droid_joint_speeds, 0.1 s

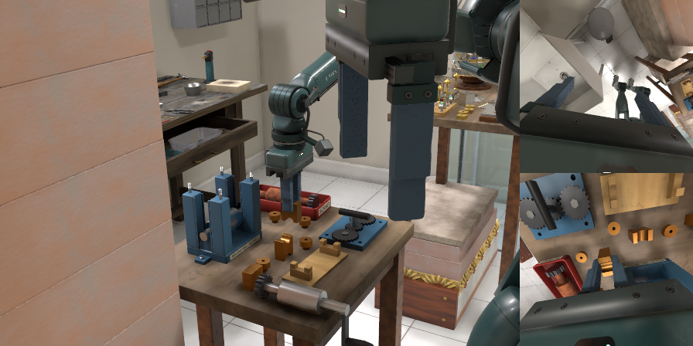R joints 77 69 -99 109 -101 72 79, 400 -339 79, 0 0 -100, 61 79 0, 20. L joints -27 132 34 84 126 -93 17, 455 382 414, 0 0 -100, 0 -100 0, 110. Torso joints 419. Base. Camera 577 769 561, -10 -93 -35, -99 12 -4

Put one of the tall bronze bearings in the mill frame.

[0.64, -0.12, -0.04, -0.11, 0.42, 0.43, -0.03, 1.00, 0.00, 0.00, 0.00, 0.00, 0.00, -0.01, 0.00, 0.00, -0.003, 0.000, 0.000, 0.00]
